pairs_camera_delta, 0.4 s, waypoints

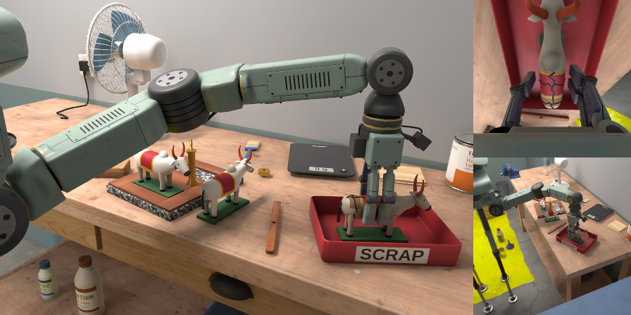R 243 89 743, 0 93 36, 0 36 -93, 60. Base. Camera 417, 2 -93 -36

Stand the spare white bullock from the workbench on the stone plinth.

position x=-3 y=-40 z=-14 rotation rx=+0.0 ry=-1.0 rz=-0.4
